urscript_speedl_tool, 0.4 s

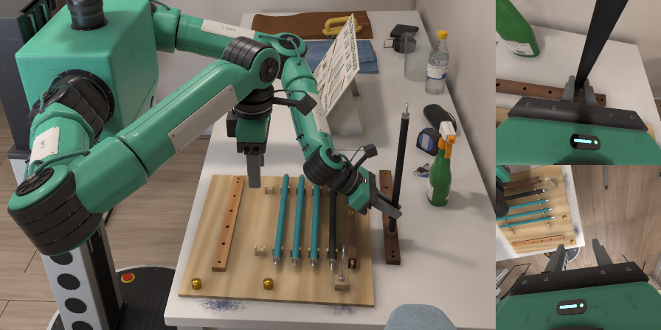R -16 621 886, 0 100 0, -11 0 -99, 55. L 300 916 1121, 81 58 -11, -13 0 -99, 15. Base. Camera 1757, -3 57 82, 100 5 0

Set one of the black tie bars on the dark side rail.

speedl(in_tool([0.000, 0.000, 0.000, 0.00, 0.00, 0.00]), a=5) # right
rq_move(128) # right
speedl(in_tool([0.000, 0.002, -0.001, 0.00, 0.00, 0.00]), a=5) # left
rq_move(188) # left
set_base([0.000, 0.000, 0.000])
